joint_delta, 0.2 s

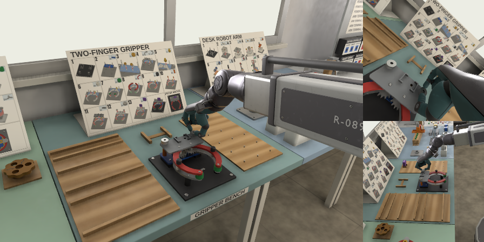R joints 5 78 69 10 -42 -16, 692 -14 67, -1 1 -100, 99 11 -1, 0, tips 18 33 104, 19 62 104, 7 32 72, -8 28 65, -17 31 58. Torso joints 637. Base. Camera 83 401 510, 75 -45 -48, -49 -87 5

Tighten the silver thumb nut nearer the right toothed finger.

R449497493253497903501t501509496i501490495m500500499r500500498l500500500 B500500500
